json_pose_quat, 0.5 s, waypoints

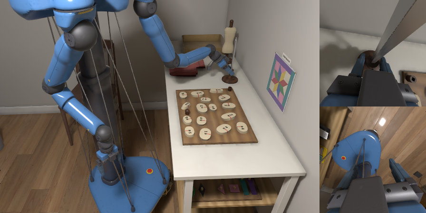R 92 -216 692, 0 0 -100, -27 -96 0, 94. L 413 726 865, 62 33 -71, 47 -88 0, 45. Base. Camera 758 -839 1683, -41 70 -58, 87 49 -3
{"right": {"position": [0.092, -0.216, 0.692], "rotation": [0.000, -0.991, 0.135, 0.000], "gripper": 0.094}, "left": {"position": [0.413, 0.726, 0.865], "rotation": [0.094, -0.896, -0.224, -0.371], "gripper": 0.045}, "base": [0.000, 0.000, 0.000]}

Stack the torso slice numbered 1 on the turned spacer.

{"left": {"position": [0.380, 0.675, 0.889], "rotation": [0.076, -0.907, -0.179, -0.375]}}
